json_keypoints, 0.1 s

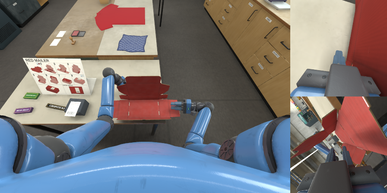R 421 -201 883, 18 94 -28, -46 -17 -87, 26. L 563 121 880, 0 -51 -86, -100 -4 3, 0. Base. Head 0 60. Camera 98 0 1583, 50 0 -87, 0 -100 0
{"right": {"points": [398.8, -314.5, 917.0, 431.4, -197.6, 903.4, 410.3, -205.3, 863.6]}, "left": {"points": [563.3, 181.4, 983.0, 553.2, 120.2, 879.8, 573.2, 121.1, 879.2]}, "base": [0.0, 0.0, 0.000], "head": [-0.001, 1.049]}

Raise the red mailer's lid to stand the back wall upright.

{"right": {"points": [392.6, -289.6, 929.6, 413.5, -168.4, 912.8, 400.1, -190.8, 854.7]}, "left": {"points": [570.4, 199.3, 970.0, 562.7, 128.2, 873.1, 581.8, 133.7, 869.7]}, "base": [-0.1, -0.1, 0.000]}
